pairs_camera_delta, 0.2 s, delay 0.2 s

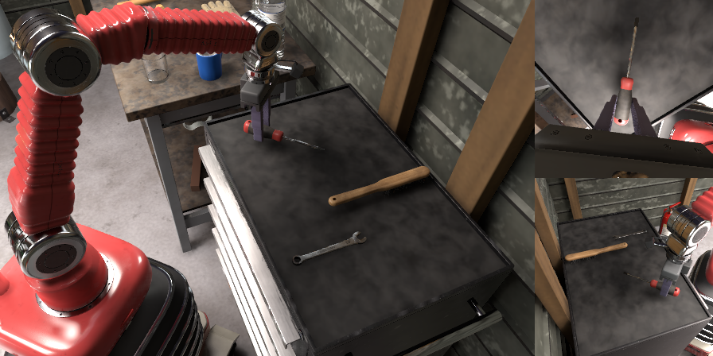R -14 -120 1123, 1 66 75, -37 70 -61, 33. Camera 806, 0 -67 -75

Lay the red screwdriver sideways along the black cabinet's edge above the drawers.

position x=-31 y=+4 z=-3 rotation rx=+0.1 ry=+12.4 rz=+13.6 grip=-33
